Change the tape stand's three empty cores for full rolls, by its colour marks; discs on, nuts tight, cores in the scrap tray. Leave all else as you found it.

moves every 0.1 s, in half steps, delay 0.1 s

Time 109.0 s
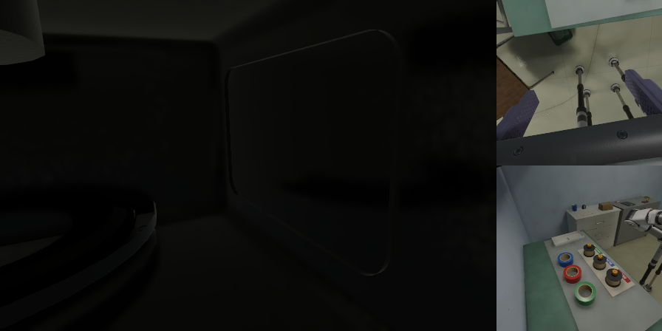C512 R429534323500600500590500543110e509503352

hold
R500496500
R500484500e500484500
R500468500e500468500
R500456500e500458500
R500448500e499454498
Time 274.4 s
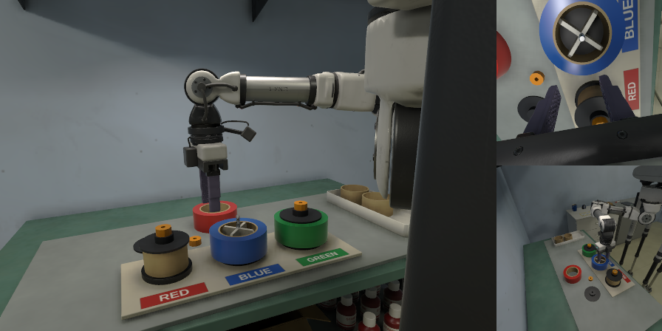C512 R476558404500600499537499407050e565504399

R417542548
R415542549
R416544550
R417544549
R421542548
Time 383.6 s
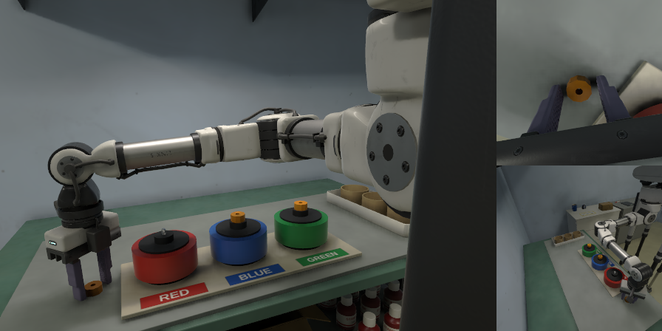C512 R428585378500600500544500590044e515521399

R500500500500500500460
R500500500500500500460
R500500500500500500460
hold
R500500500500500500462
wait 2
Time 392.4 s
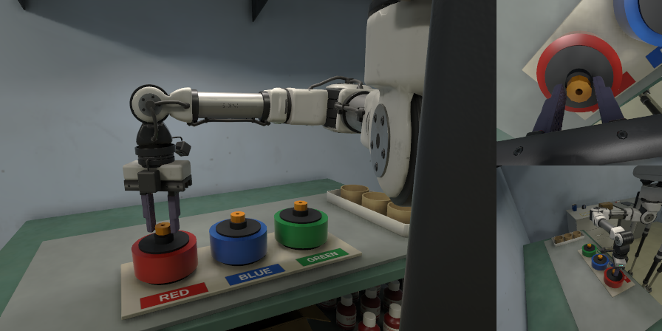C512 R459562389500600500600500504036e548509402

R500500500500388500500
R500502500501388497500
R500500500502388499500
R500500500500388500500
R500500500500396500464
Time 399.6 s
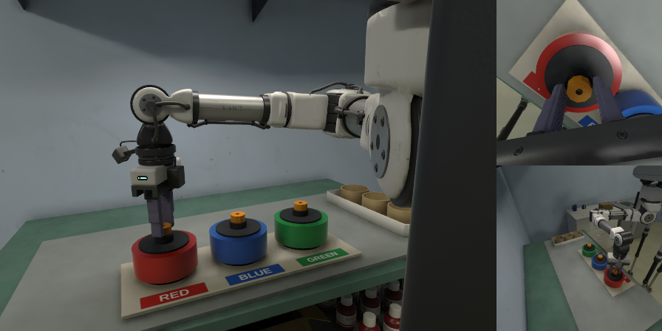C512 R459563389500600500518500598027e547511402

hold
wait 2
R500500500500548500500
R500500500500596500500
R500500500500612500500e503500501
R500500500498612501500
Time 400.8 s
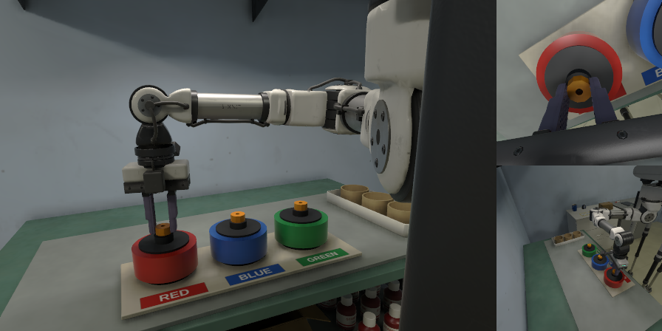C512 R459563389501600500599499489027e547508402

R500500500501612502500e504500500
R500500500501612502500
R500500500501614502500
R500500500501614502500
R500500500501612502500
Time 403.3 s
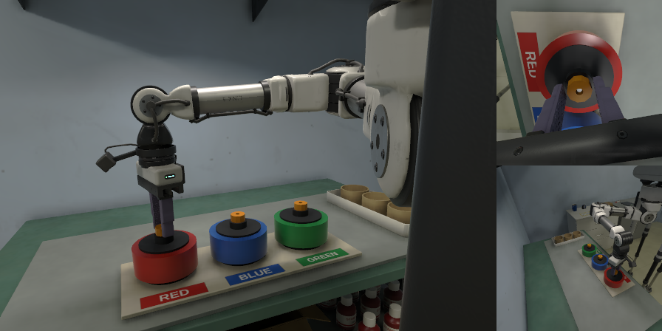C512 R459563389500600500438500578036e548500402

R500500500500392500500
R500500500500388500500
R500500500502388499500
R500500500502388499500
R500500500500388500500
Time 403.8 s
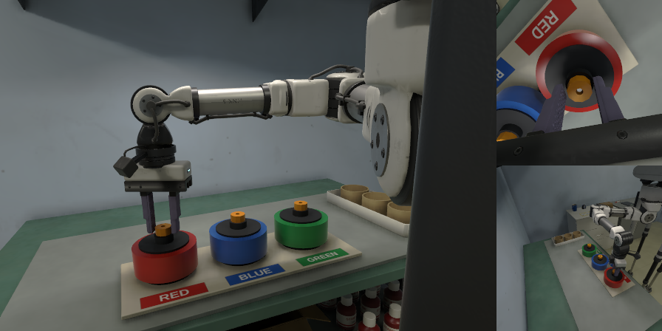C512 R459563389500600500401500489036e548503402

R500500500499388498500e501516502
R500500500502388499500
R498500501502388499500
R500500500500388500500
R500500500500388500500
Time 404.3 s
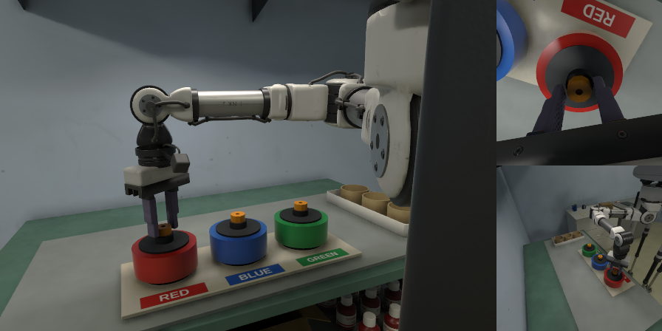C512 R459563389500600500461500408036e547506402

R500500500500386500500
R500500500502386499500
R500502500502388499500e498514501
R500500500499388498500
R500500500499388498500
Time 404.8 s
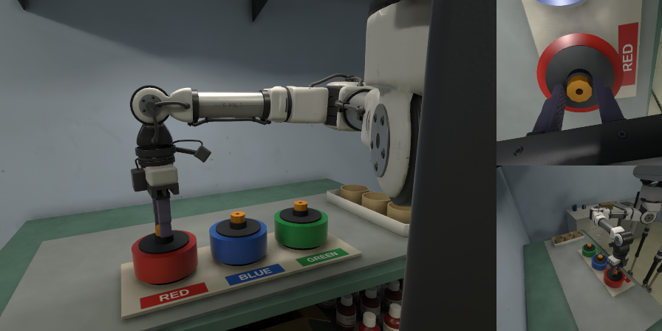C512 R459563389500600500561500421036e547509402

R500500500500388500500
R500500500500388500500
R500500500502388499500
R500500500502388499500e503510501
R500500500500388500500
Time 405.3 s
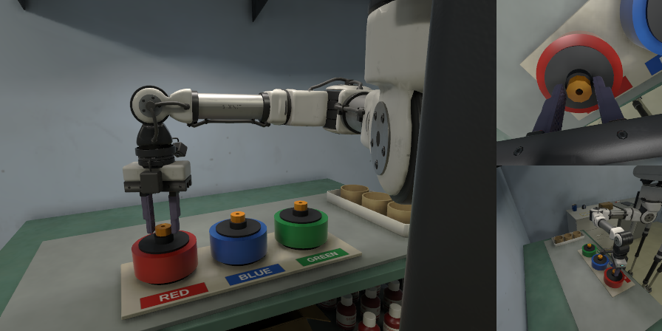C512 R459563389500600500599500514036e547510402

R500500500500388500500
R500500500502388499500
R500500500502388499500
R500500500499394498464
R500500500499434498500
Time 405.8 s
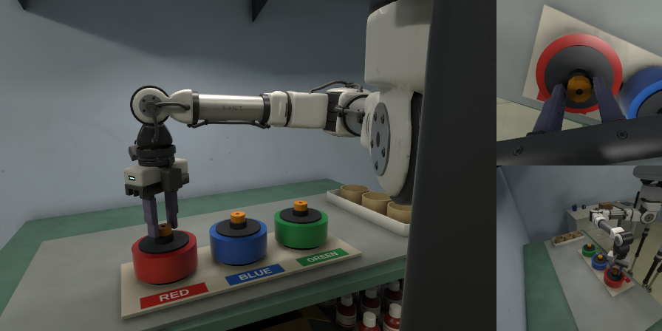C512 R459563389500600500537500593036e547510402

hold
hold
R500500500500500500500
hold
hold
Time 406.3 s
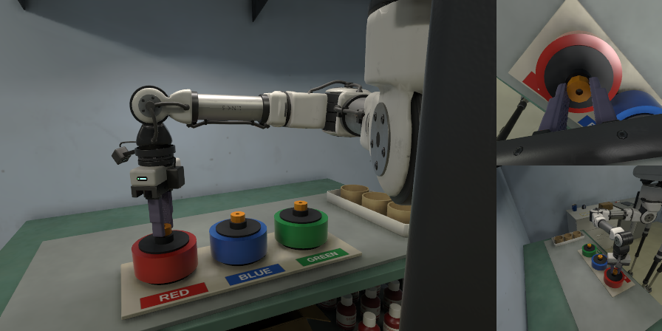C512 R459563389500600500518500598027e547510403

hold
R500500500501546502500e500508500
R500500500501594502500
R500500500501612502500
R500500500501612502500
R500500500501612502500
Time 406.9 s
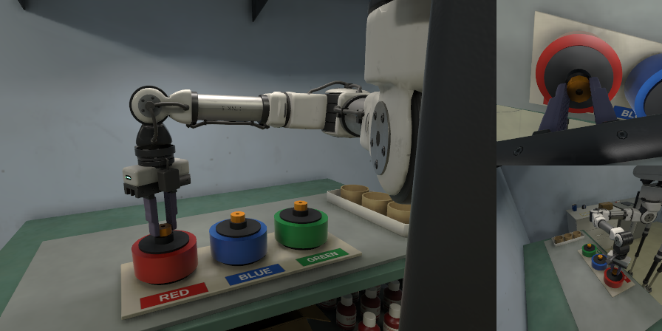C512 R459563389501600500581500558027e547510403

R500500500501612502500
R500500500501612502500
R500500500501612502500
R500500500501612502500e504502500
R500500500502612504500
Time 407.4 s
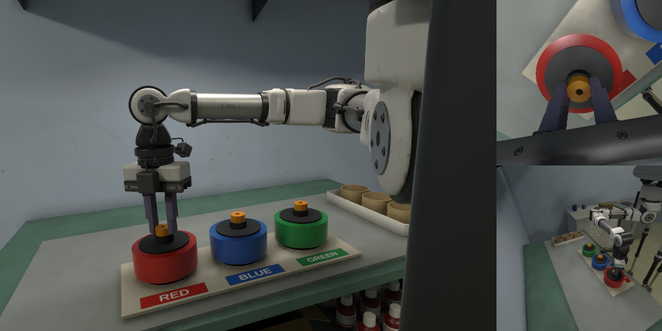C512 R459563389501600499591499458027e547509402

R500500500502614504500
R500500500502614504500
R500500500501612502500
R500500500501612502500
R500500500501612502500e504498500
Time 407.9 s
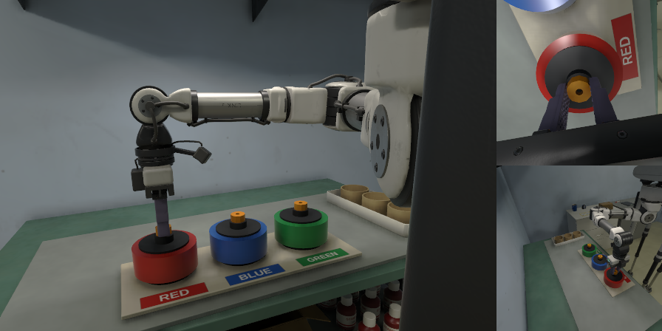C512 R459563389501600499508499400027e547507402

R500500500501612502500
R500500500503612501500
R500500500503612501500
R500500500501612502500
R500500500501614502500e502496499
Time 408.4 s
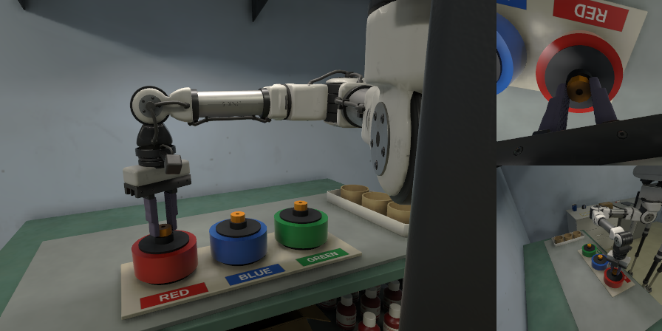C512 R459563389500600499417500444027e548505402

R500500500501614502500
R500500500500612500500
R500500500500612500500
R500500500501612502500
R500500500501612502500e502492499
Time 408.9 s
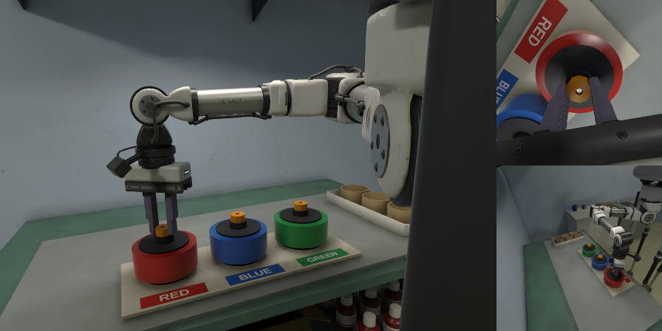C512 R459563389500600500410500545027e548502402

R500500500500604500510
R500500500500566500509
R500500500501524502500
hold
R500500500500492500500
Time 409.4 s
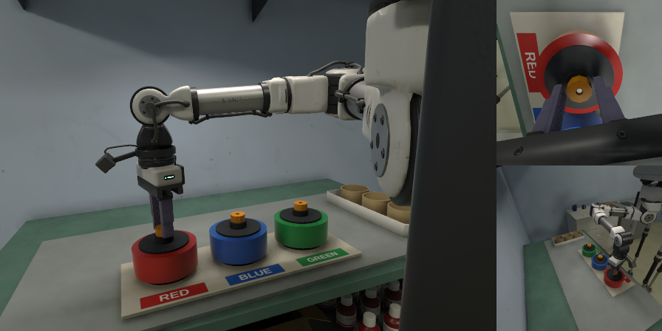C512 R459563389500600500443500582037e548501402

R500500500500452500500
R500500500500408500500
R500500500502388499500
R500500500502384499500e496518502
R500500500502384499500
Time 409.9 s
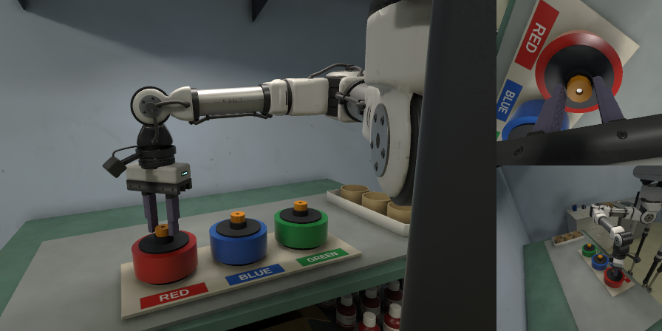C512 R459563389500600500402500518036e548504402

R500500500500384500500
R500500500500384500500
R500500500502384499500
R500500500502384499500
R500500500499384498500e498512501
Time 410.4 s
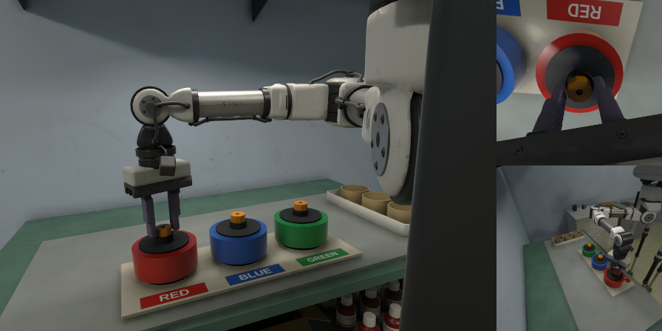C512 R459563389500600500439500421036e548506402

R500500500499384498500
R500500500500384500500
R500500500500384500500
R500500500502384499500
R500500500502384499500
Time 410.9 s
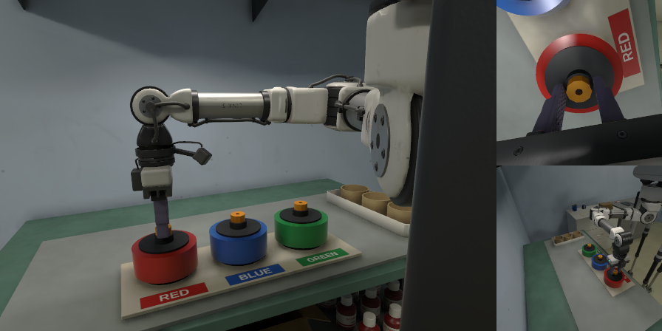C512 R459563389500600500542500409036e547508402

R500500500500384500500e500510500
R500500500500384500500
R500500500500392500464
R500500500500434500500
R500500500500476500500
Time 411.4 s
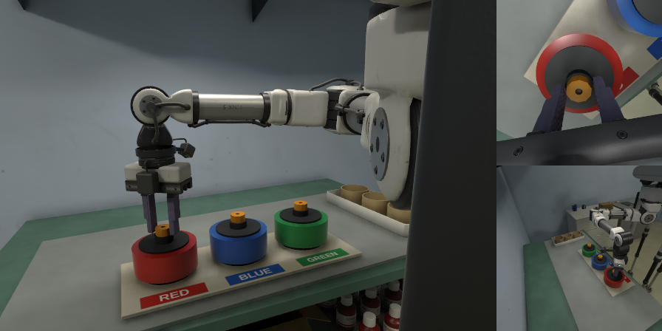C512 R459563389500600500598500480030e548509402

hold
R500500500
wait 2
R500500500500544500500
R500500500500588500500e496500500
R500500500500604500500
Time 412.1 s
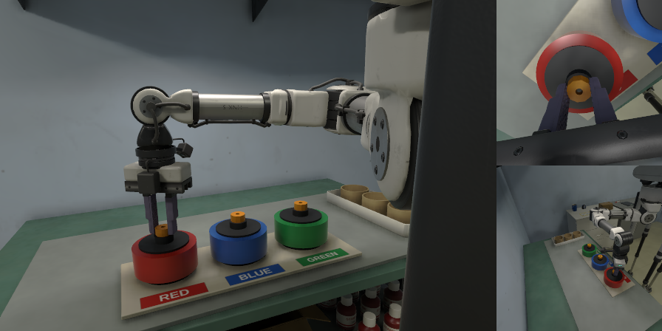C512 R459563389500600500592500461027e547509402

R500500500500604500500
R500500500498604501500
R500500500498606501500
R500500500498606501500
R500500500499604503500
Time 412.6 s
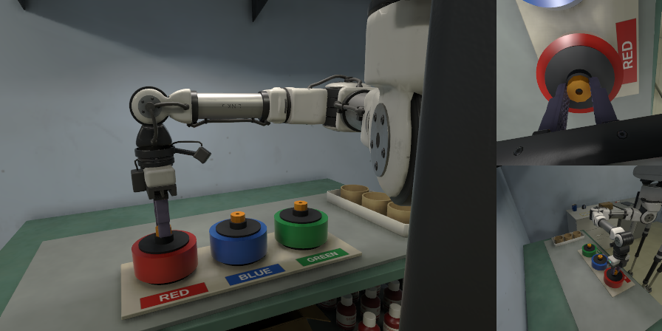C512 R459563389501600500518500402027e547507402

R500500500499604503500e504504500
R500500500499604503500
R500500500499604503500
R500500500499606503500
R500500500499606503500
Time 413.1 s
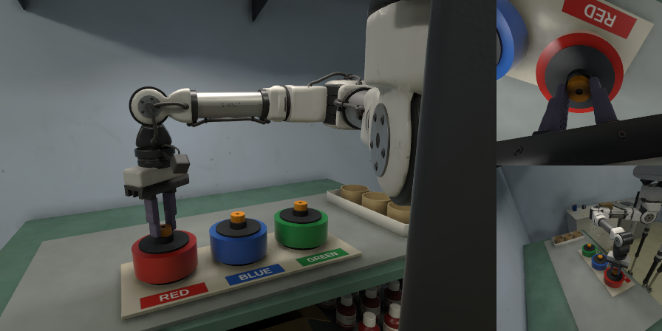C512 R459563389501600500428501430027e547506402

R500502500499600503500
R500500500499576503500
R500500500499550503500
R500500500501540502500
R500500500501538502500
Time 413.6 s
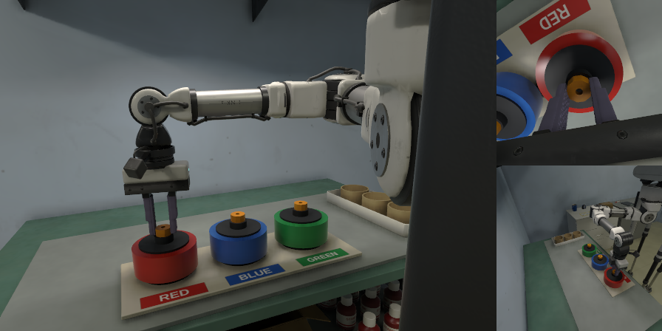C512 R459563389501600500400501495027e547504402

R500500500501536502500
R500500500501536502500e507506501
R500500500501536502500
R500500500501536502500
R500500500501528502500
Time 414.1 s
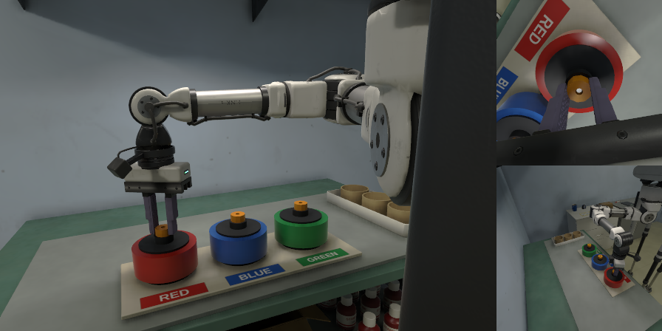C512 R459563389501600500404501528027e547504402

R500500500500498500500
hold
hold
hold
hold
R500500500500510500500
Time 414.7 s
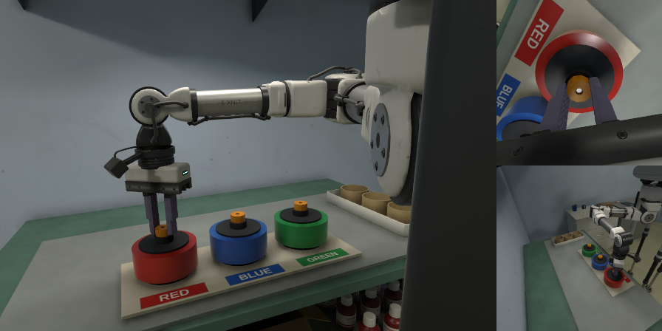C512 R459563389501600500405501532027e547503402

R500500500500520500500
R500500500500520500500
hold
hold
R500500500500504500517
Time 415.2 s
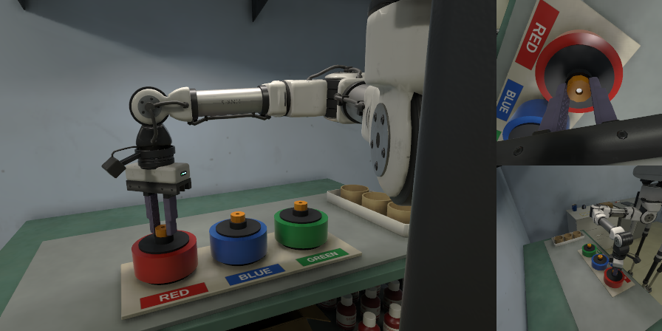C512 R459563389501600500408501539027e547503402

hold
hold
hold
R500496500
R500476500
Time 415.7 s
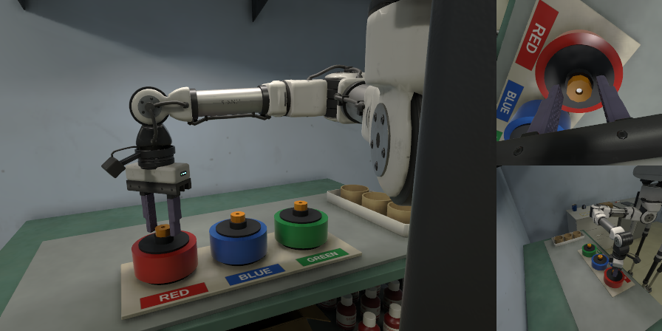C512 R459563389501600500409501541044e547503402

R500450500500500500536
R500424500
R499406498
R499402498
R500414500e494464492
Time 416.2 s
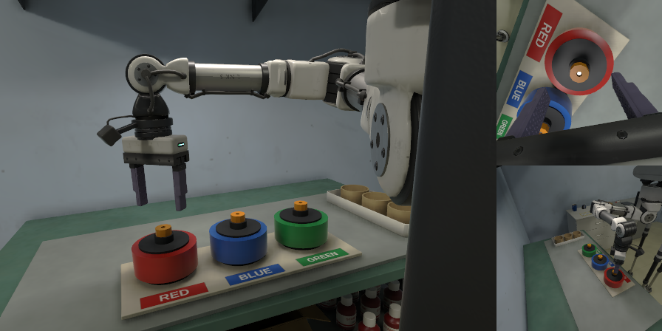C512 R459545389501600500409501541080e547492400

R500450500
R500484500
hold
hold
hold
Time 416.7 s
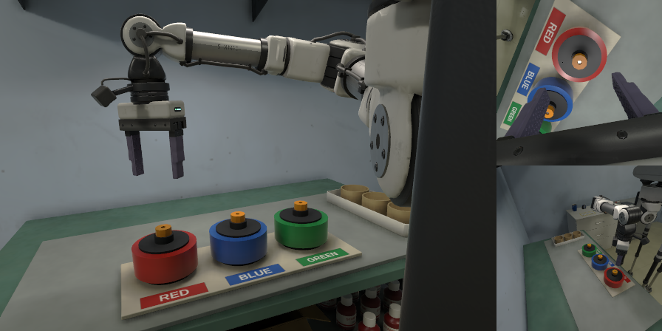C512 R459536389501600500409501541080e546490400

hold
hold
hold
hold
hold
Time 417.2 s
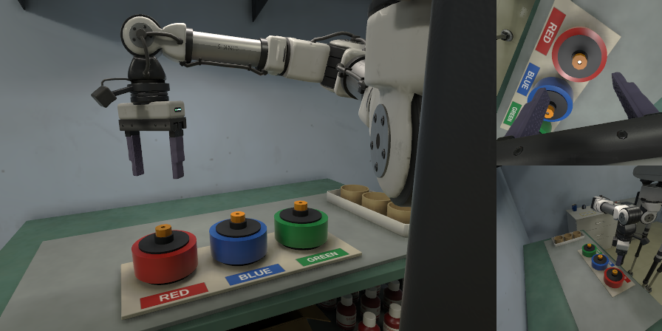C512 R459536389501600500409501541080e546490400

hold
hold
hold
hold
hold
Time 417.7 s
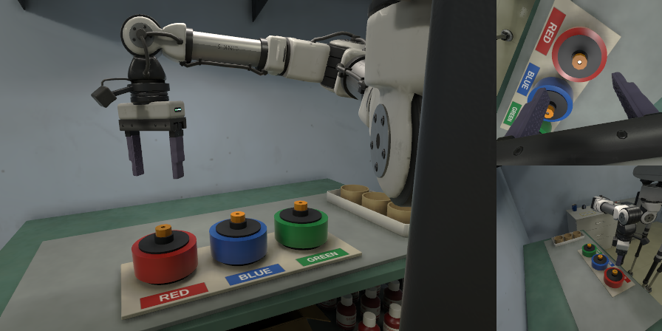C512 R459536389501600500409501541080e546490400

done
